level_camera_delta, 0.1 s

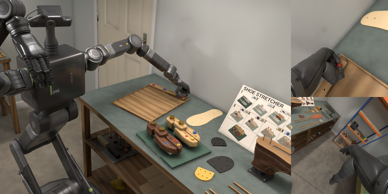R -317 443 931, 0 100 0, 74 0 -68, 96, tips 15 -12 123, 21 106 124, 4 106 125, -13 107 122, -28 104 102. L 303 1002 1889, -1 100 0, -92 0 -39, 5, tips 18 -32 106, 18 -60 108, 6 -44 70, -10 -40 62, -21 -40 56. Base. Camera 1022, 3 47 88, 100 -6 0

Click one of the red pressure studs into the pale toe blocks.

R500500500 L500491500500500500495t500499499i501504499m500500497r500500497l500500498 B500500500
